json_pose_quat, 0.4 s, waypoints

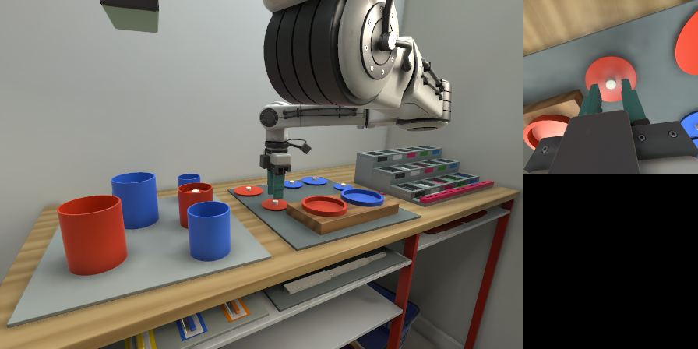R 758 -132 53, 0 0 -100, 100 0 0, 32. Base. Camera 58 180 316, 90 -34 -26, -35 -94 2
{"arm": {"position": [0.758, -0.132, 0.053], "rotation": [0.001, -0.706, -0.709, -0.001], "gripper": 0.032}, "base": [0.000, 0.000, 0.000]}

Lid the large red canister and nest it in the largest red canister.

{"arm": {"position": [0.757, -0.132, 0.031], "gripper": 0.000}}
